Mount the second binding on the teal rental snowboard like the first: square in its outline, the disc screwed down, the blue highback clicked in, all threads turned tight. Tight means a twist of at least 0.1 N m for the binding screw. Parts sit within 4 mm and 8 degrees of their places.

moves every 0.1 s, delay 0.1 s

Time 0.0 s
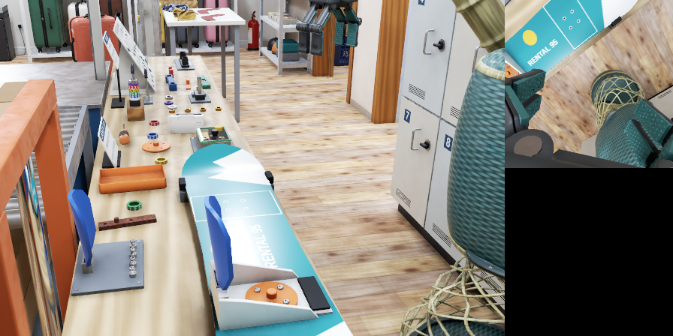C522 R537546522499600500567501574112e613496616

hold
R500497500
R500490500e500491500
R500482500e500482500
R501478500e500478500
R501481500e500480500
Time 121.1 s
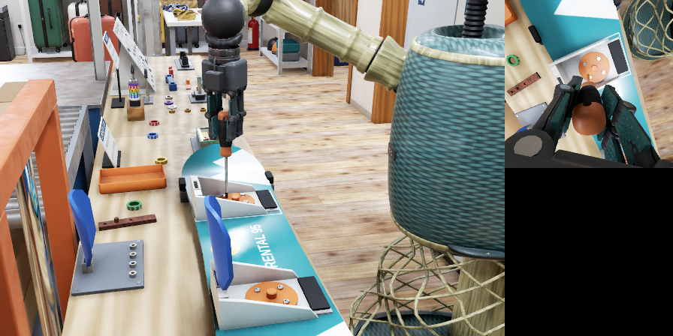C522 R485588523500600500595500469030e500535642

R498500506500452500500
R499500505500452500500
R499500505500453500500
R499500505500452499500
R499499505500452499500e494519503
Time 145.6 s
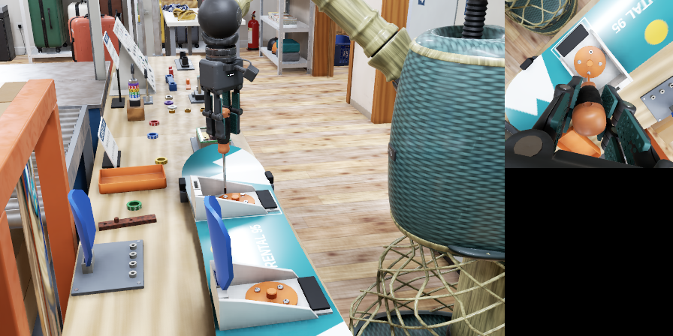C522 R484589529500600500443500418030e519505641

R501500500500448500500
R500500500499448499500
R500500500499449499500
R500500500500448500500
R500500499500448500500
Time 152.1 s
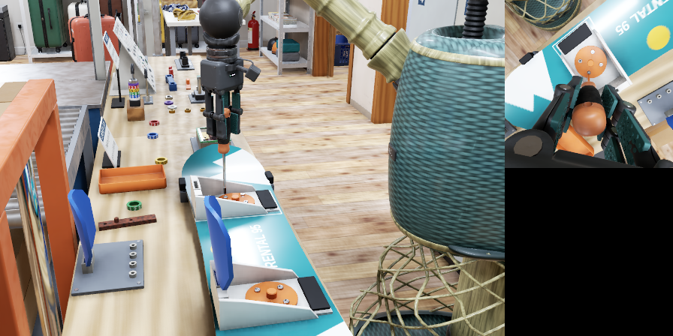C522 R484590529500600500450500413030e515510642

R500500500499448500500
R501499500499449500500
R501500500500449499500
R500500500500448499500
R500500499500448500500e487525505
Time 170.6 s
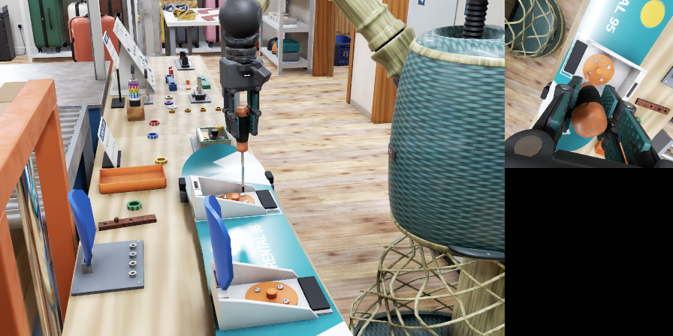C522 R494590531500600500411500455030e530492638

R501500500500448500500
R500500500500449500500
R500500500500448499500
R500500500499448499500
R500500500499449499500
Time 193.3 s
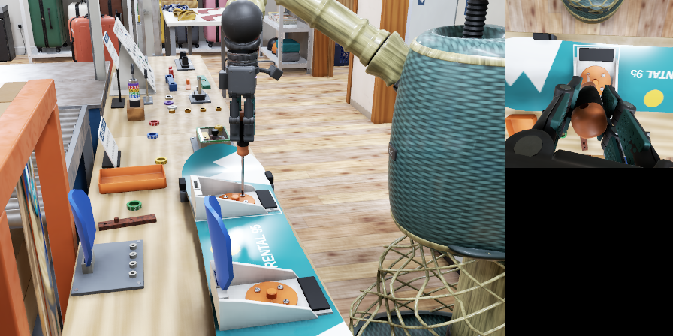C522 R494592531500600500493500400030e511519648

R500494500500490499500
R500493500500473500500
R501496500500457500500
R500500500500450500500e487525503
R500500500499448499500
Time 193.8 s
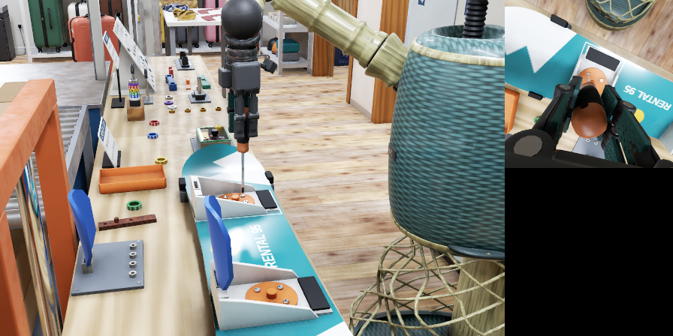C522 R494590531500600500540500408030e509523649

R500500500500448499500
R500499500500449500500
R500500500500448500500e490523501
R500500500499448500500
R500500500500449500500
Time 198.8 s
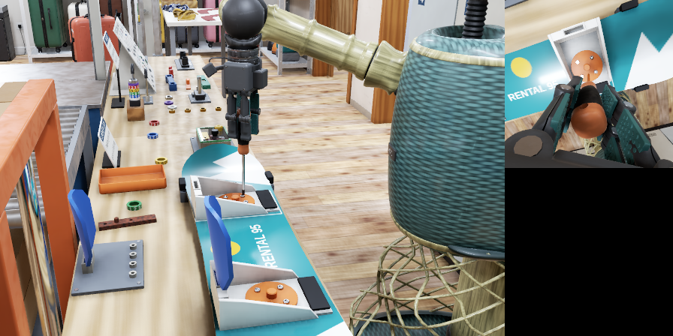C522 R495589526500600500521500598030e496548644

R501500495500453500500e493517492
R502499494500452500500e493516492
R501500495500452500500e494515492
R500500495500452500500e494516491
R501500495500453500500
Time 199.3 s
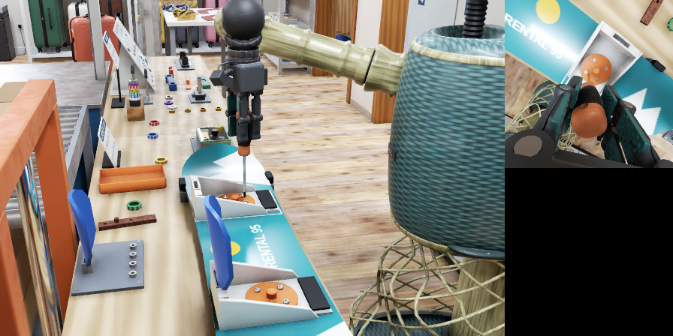C522 R495589523500600500437500577030e492557640

R501499495500456500500
R501499497500472500500
hold
hold
hold
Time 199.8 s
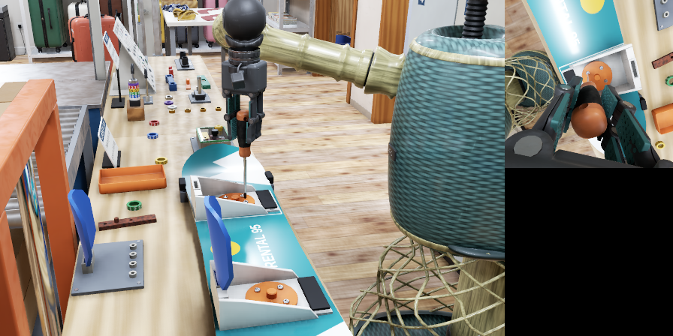C522 R495589522500600500410500544030e491560638

R501502499e501497503
R501504499e502493503
R501506500e502493504
R501508500500503500500e503491505
R501506500500522500500
R501505500500541500500
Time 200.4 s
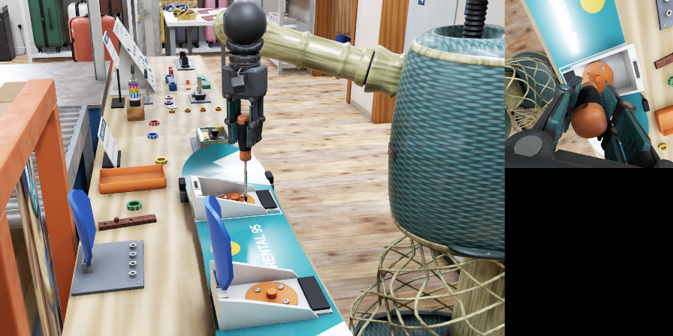C522 R496591521500600500413500550030e493555640

R500505500501550500500
R501505500501552500500
R501505499501552500500e505485502
R501505499501552500500e505485502
R501505499500552500500e506483501
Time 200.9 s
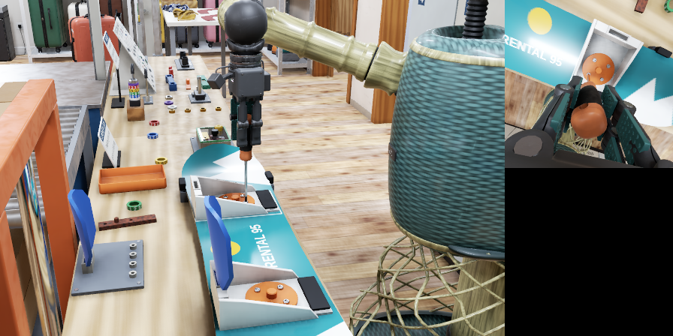C522 R496591522500600500489500599030e496545641

R501505499500553500500e507482501
R501505499500553500500e507482500
R500505499500552499500
R500505499500553499500
R500505499501554500500
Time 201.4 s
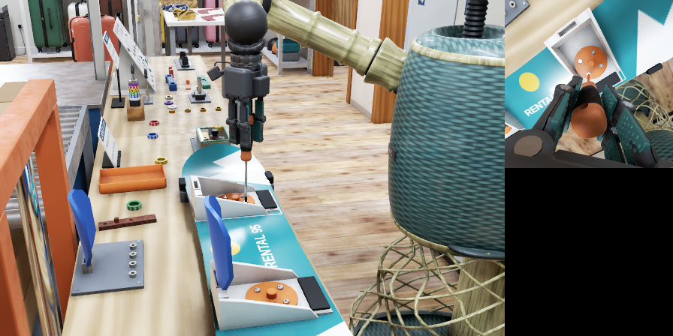C522 R496591521500600500577500564030e501533641

R501505499501554500500
R500505499501555500500e510479496
R500505499501554500500
R500505499501555500500
R501505499501555500500
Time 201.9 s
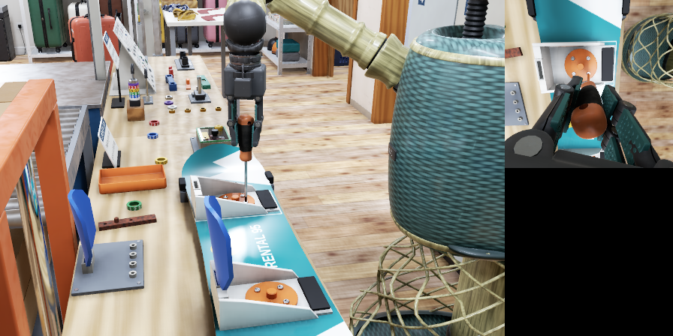C522 R496591521500600499597500478030e506523640

R501505500501555500500
R500505500501555500500
R500505500501555499500e515476490
R500505500501553499500e516477489
R501505500501549500500e512482491
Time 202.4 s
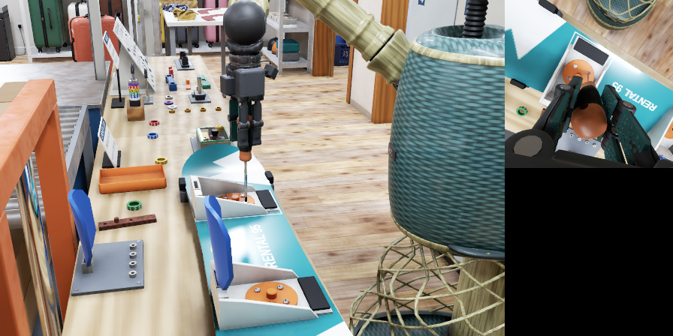C522 R496591521500600499531499405030e515508637

R501505500501548500500e511485491
R500505500501550499500e515480488
R500505500501553499500e520475485
R501505500501554500500
R501505500501555500500
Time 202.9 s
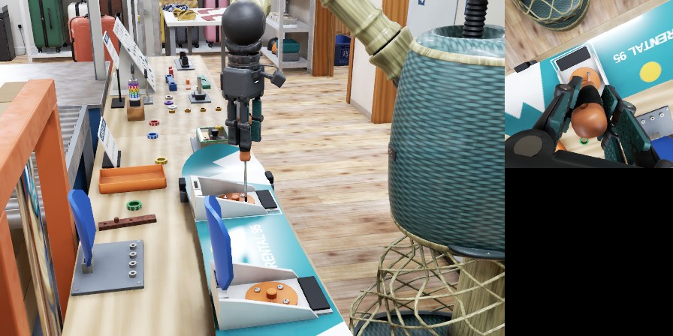C522 R495591521500600499433499425030e527493629

R501505500501555500500
R501505500501550500500
R500505500501530500500
R500505500501510500500
hold
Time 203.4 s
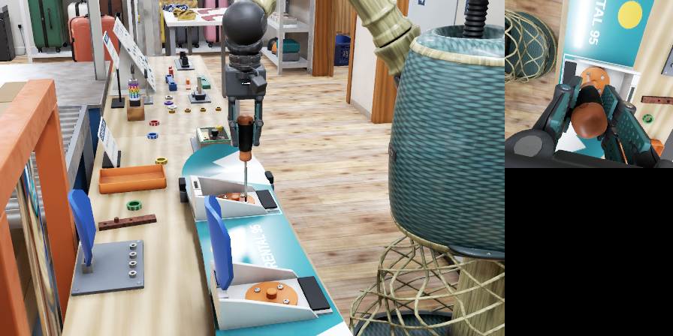C522 R496591521500600499400500493030e537483622

hold
R501499500501496500500
R500494500501490500500
R500494500501473500500
R501497500500457500500
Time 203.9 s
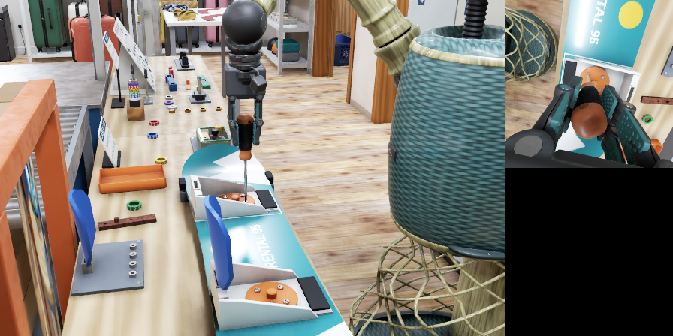C522 R495590521500600500401500487030e537483622

R500500500499450499500
R500500500499448499500
R500500500500448500500
R500500499500449500500
R500500499500449499500
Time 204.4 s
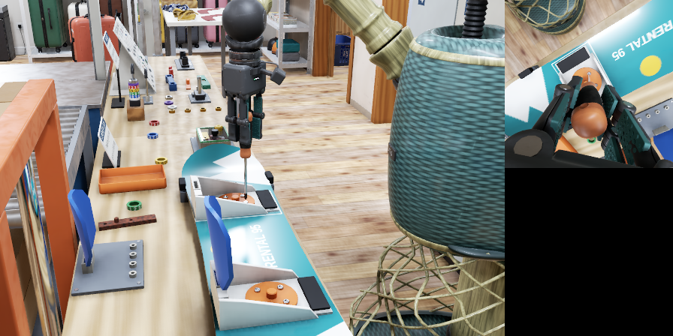C522 R496590521500600500450500414030e524497632

R500500500500448499500e477531512
R500500500499448500500
R500500500499449500500
R501500500500449500500
R500500500500448500500
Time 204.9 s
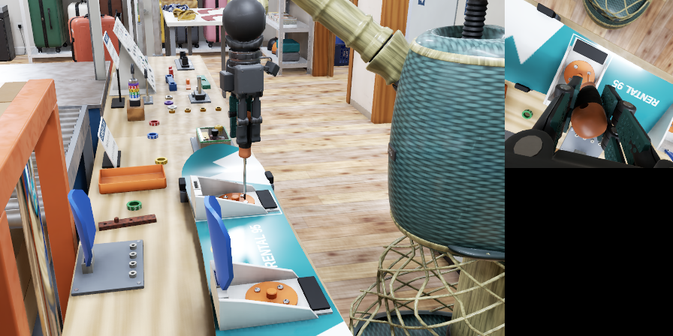C522 R496589521500600500552500414030e511515639

R500500500500448499500
R500500500500448499500
R500500499500449500500e485527502
R501500499500448500500
R500500500500448499500
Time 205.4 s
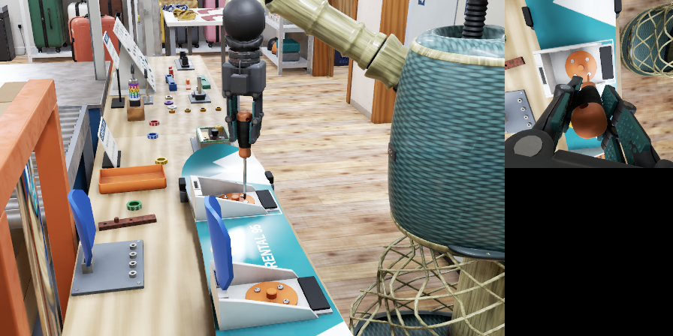C522 R496589521500600500600500495030e503529641

R500500500500448499500
R501500500499448500500
R501500500499449500500
R500500500500449500500e490524497
R500500499500449500500
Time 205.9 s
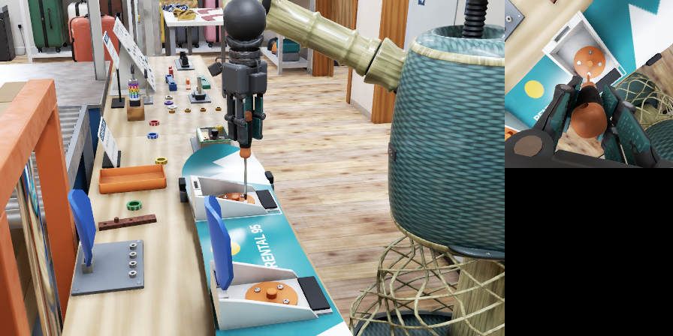C522 R496589521500600499567500575030e499538641

R500500499500449500500
R500500500500452500500
R500500500500470500500
R500500500500489500500
hold
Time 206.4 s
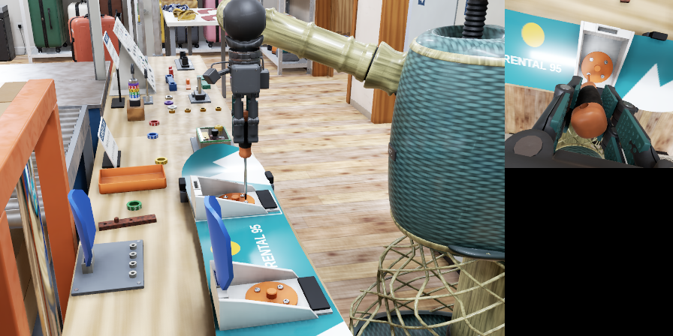C522 R495590521500600500488500599030e495548640

hold
R500502499
R500504499
R501506500
R501508500500504500500
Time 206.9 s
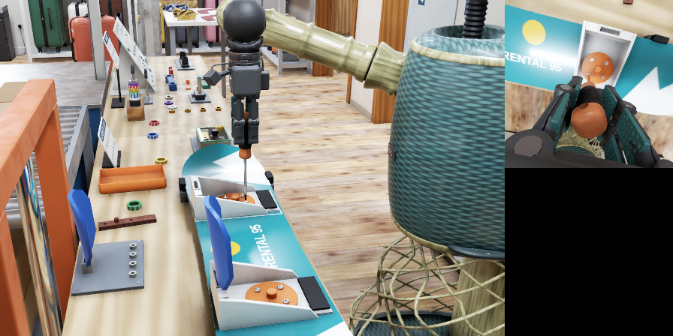C522 R495591521500600500487500599030e495549640

R500506500500521500500e501498501
R500505499500540500500e503491501
R501505499500551500500e506484503
R501505500500554500500e507482502
R500505500500554500500e508481502
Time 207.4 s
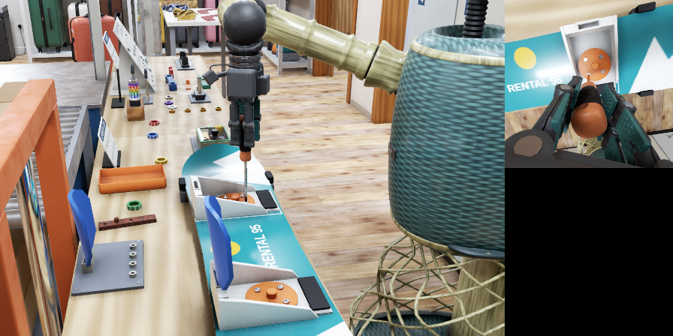C522 R496592521500600500547500588030e497542641

R500505499500554500500e508481501
R500505499501554500500e508481500
R500505499501554500500e509479499
R500505500500554500500e510478499
R500505500501554501500e511477499
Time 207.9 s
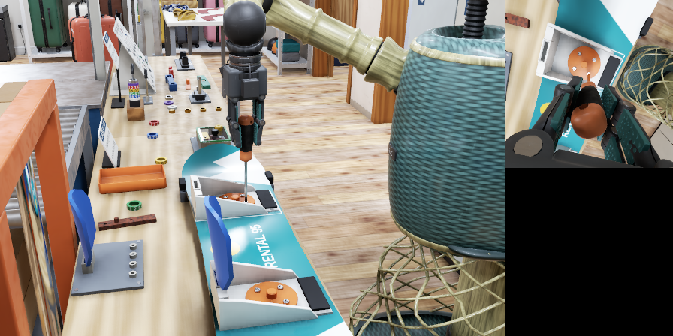C522 R496592521501600500600499507030e503530641

R500505500501554501500e511477497
R500505500501554500500
R500505500501554500500
R501505500501554500500
R501505499502554500500
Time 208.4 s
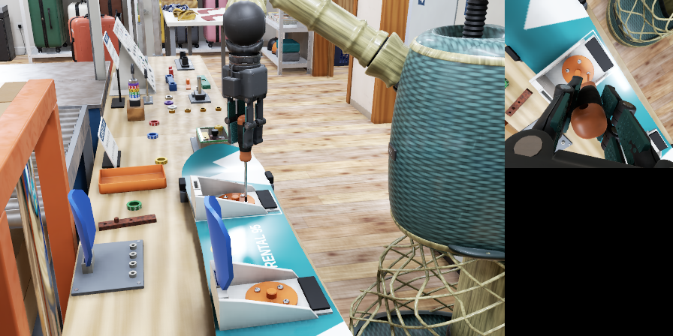C522 R496592521500600499559499419030e510516639

R500505499501554500500
R500505500501554499500e516476491
R500505500501554500500e517477490
R500505500501554500500e519474487
R501505500501554500500
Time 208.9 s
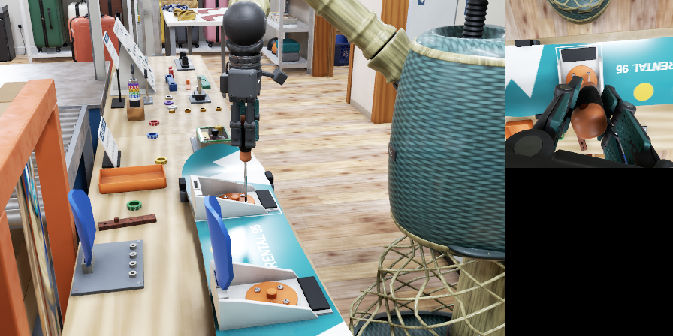C522 R496592521500600500463500407030e520501634

R501505500501555500500
R500505500501554500500
R500505500501554500500
R500505501501552500500
R500505501501534500500
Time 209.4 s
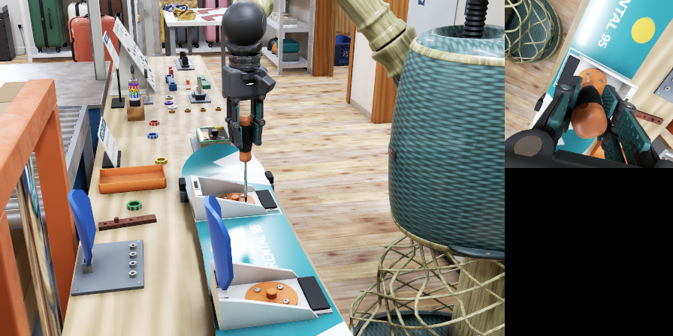C522 R496592521500600499402500482030e534486624

R500505501501513500500
hold
hold
R501499500501496500500
R500494500501490500500
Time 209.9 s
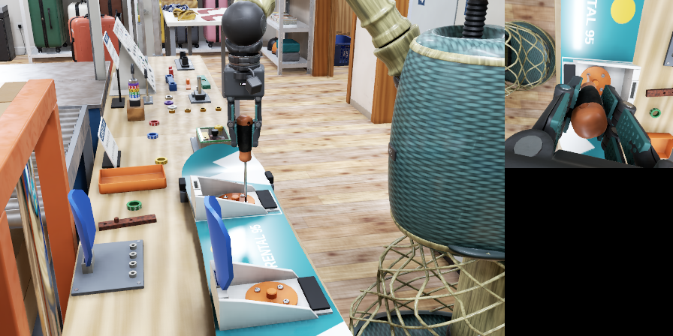C522 R496592521500600499400500502030e536484623

R500494500501473500500
R500497500500457499500
R499499500499450499500
R500500500499449499500e472531520
R501500500500449500500
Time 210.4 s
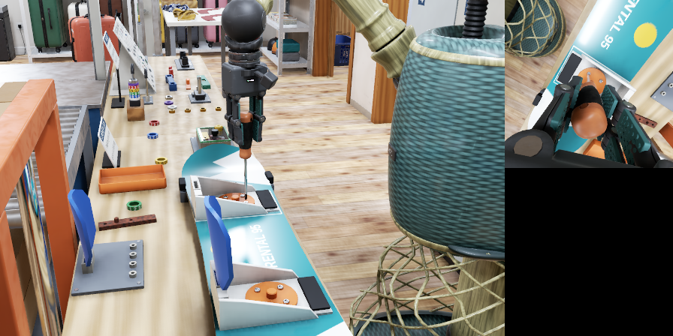C522 R495590521500600500421500439030e525496631

R500500499500448500500
R500500499499448500500
R500500500499448499500
R500500501500449499500
R500500500500449500500
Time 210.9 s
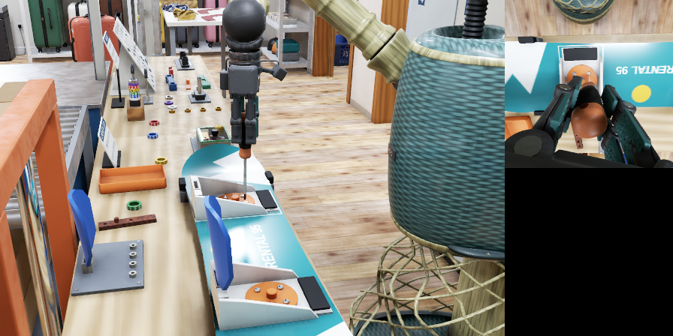C522 R496590521500600500507500400030e514511638

R500500499499448500500e482529507
R500500500499448500500
R500500500500448500500
R501500499500448500500
R501500499500448499500
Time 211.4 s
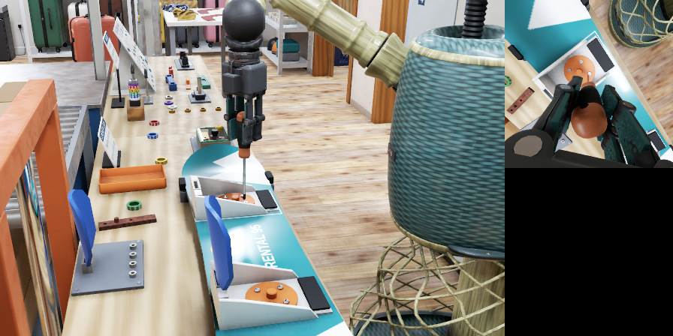C522 R495590521500600500587500450030e505525641

R500500500500449499500e487526501
R500500500500449500500
R500500499500448500500
R500500500500448500500
R500500500500449500500e490523500
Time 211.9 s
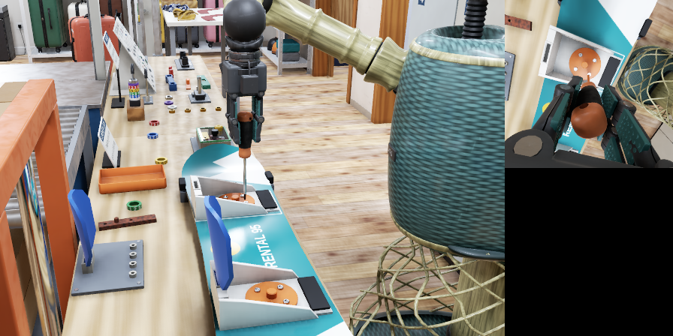C522 R495590521500600500593500535030e500535641

R501500500500448499500
R500500499500448499500
R500500499500449500500
R500500500500452500500e493519498
R500500500500470500500
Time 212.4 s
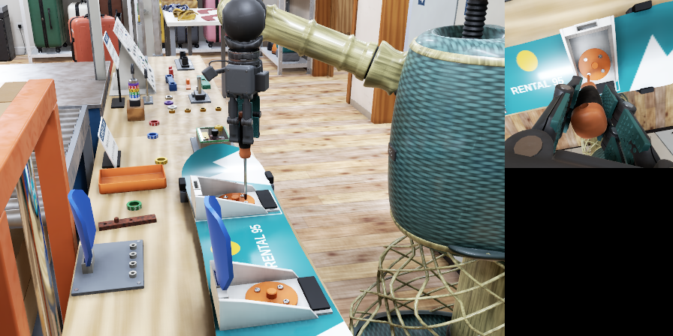C522 R495590521500600500514500599030e495548640

hold
hold
R501499500500500500500
hold
R501502500
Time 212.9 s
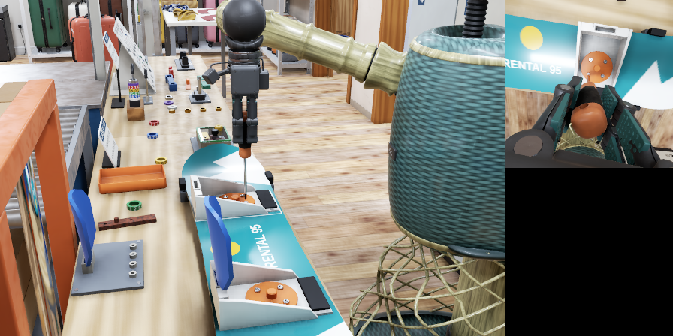C522 R495590521500600500496500600030e495549640

R501504500
R501506500
R501508500500504500500
R501506499500522500500
R500505499500541500500
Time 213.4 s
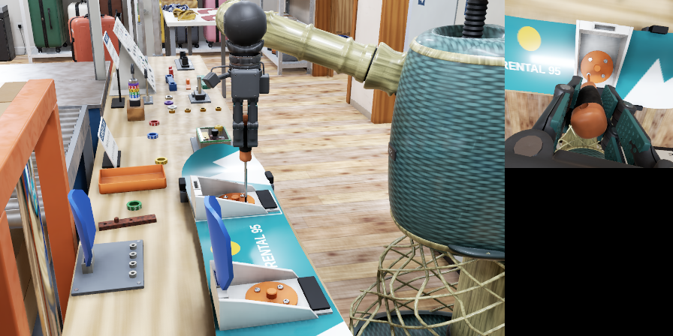C522 R496592521500600500510500599030e495549640

R500505499500551500500e506485502
R500505500500553500500e506485502
R501505500500553500500e507483502
R501505499500553500500e508481501
R501505499501553500500e508480500
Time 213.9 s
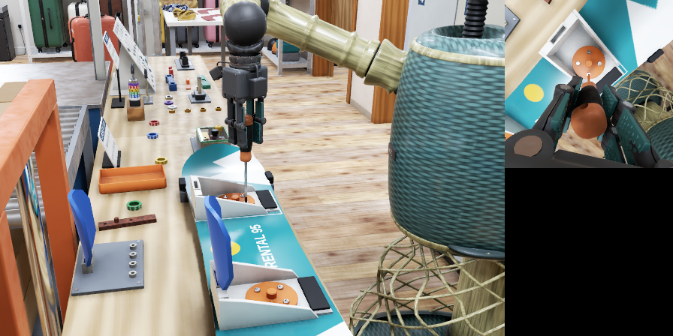C522 R496592521500600500588500547030e499538641

R500505499501553500500e508480499
R500505500500554500500e509479499
R500505500501553500500e510478499
R500505500501553500500e511477497
R501505500501553500500e512477496
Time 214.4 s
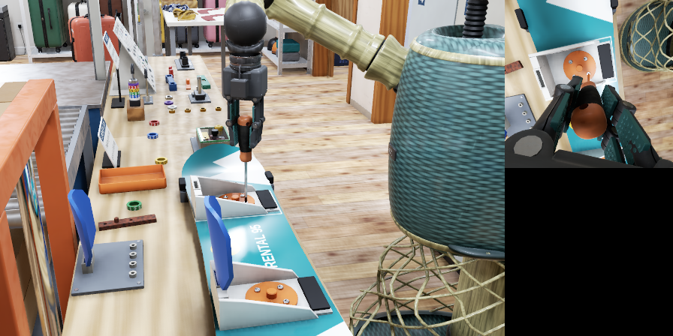C522 R496592521500600499588500452030e504526641

R501505500501553500500e513476495
R501505499501553500500e513476493
R500505499501554499500
R500505499501553499500
R501505500501553499500
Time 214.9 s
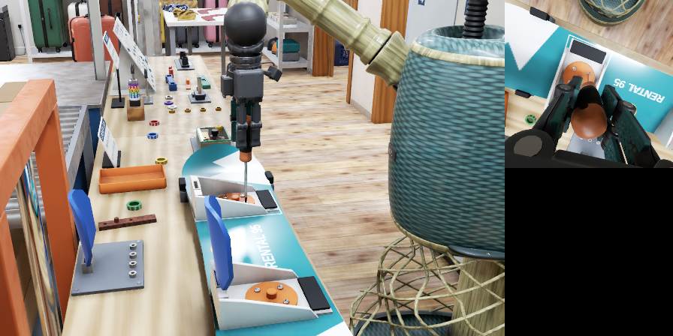C522 R496592521500600500517500401030e511515638

R501505500501553500500
R501505500501553500500
R500505500501553499500e518476488
R500505500500554499500e519476486
R500505500501553500500e521474483
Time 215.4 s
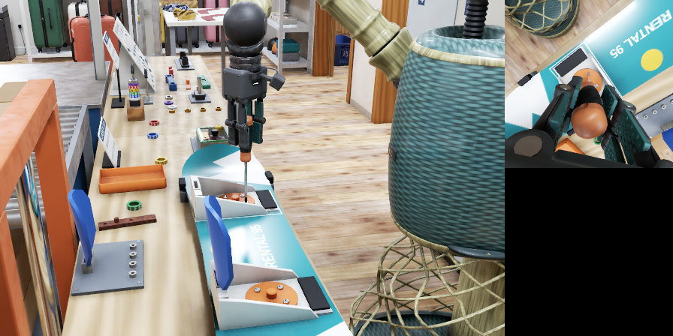C522 R496592521500600499420500440030e523497632

R500505500501553500500e524473480
R500505500501550500500e524474479
R500505501501531500500e515484485
R500505501501511500500
hold
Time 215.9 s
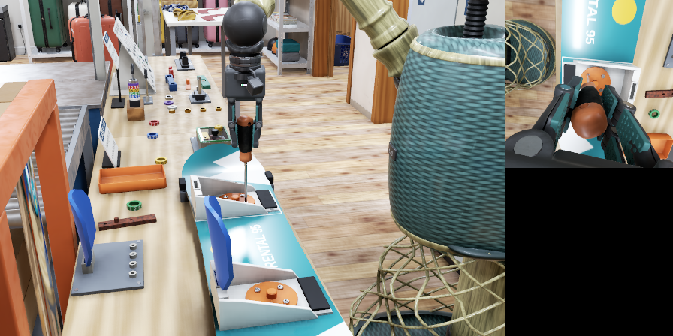C522 R496592521500600499400500503030e533487625

hold
R501499500501497500500
R501494500501490500500
R500493500501473499500
R500497500500457499500
